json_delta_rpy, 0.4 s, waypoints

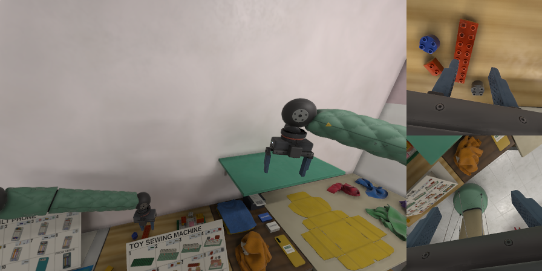R 609 -197 582, 0 0 -100, 0 -100 0, 110. L 646 438 78, 0 0 -100, 25 -97 0, 48. Base. Camera 155 18 873, 92 16 -35, 17 -99 0

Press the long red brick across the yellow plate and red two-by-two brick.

{"right": {"position": {"x": 1.1, "y": -0.7, "z": -0.8}}, "left": {"position": {"x": -10.0, "y": 22.0, "z": -29.9}, "rotation": {"roll": 0.1, "pitch": 0.1, "yaw": -0.3}}, "base": {"forward": -0.1, "left": 0.0, "turn_left": 0.0}}
